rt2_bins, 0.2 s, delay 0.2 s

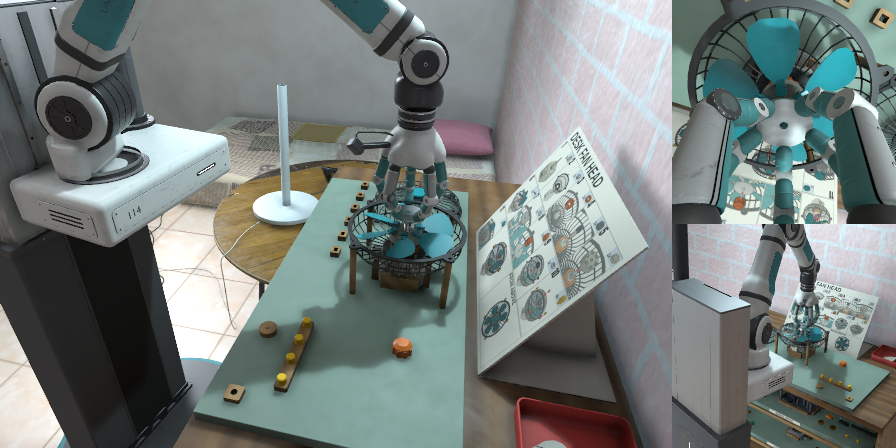R 548 203 166, 0 0 -100, 36 93 0, 42, tips 0 -27 147, 28 -9 147, 17 24 147, -18 25 147, -29 -10 147. Base. Camera 731 -505 567, -35 78 -52, 91 41 0

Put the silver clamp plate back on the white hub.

0 128 128 123 128 128 128 211 128 128 128 128 128 128 128 128 128 128 128 128 128 128 128 128 128 128
